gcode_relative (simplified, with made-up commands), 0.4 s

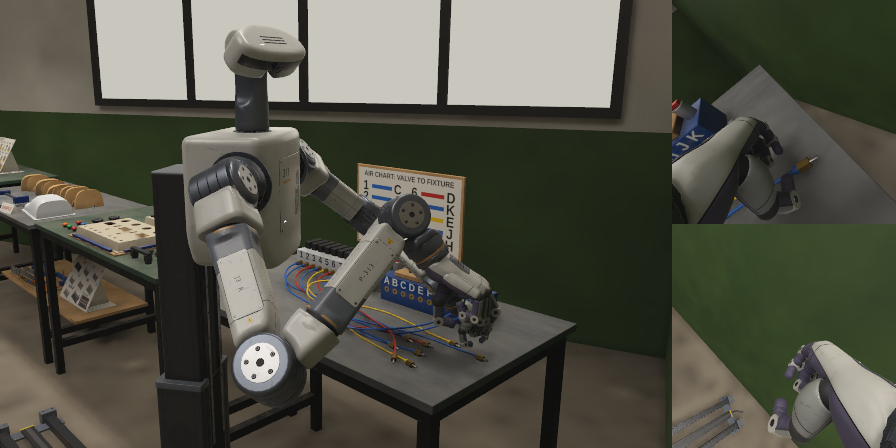R 499 -256 317, 0 0 -100, 100 0 0, 16, tips 17 25 106, 17 69 108, 6 44 74, -10 41 66, -22 40 60. L 542 336 34, 8 -7 -99, -69 -73 0, 16, tips 17 -25 106, 17 -69 107, 7 -44 74, -10 -40 66, -22 -39 59. Base. Camera 479 -1259 728, -19 96 -22, 98 20 0

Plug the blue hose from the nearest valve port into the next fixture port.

T1 G91 G1 X0.0 Y0.0 Z0.0 A0.0 B0.0 C0.0 S16.1
T2 G91 G1 X7.3 Y-7.9 Z-36.2 A-0.1 B0.1 C0.6 S12.1
T2 M100 (thumb) -0.2 -5.2 0.3
T2 M100 (index) 0.0 4.9 0.0
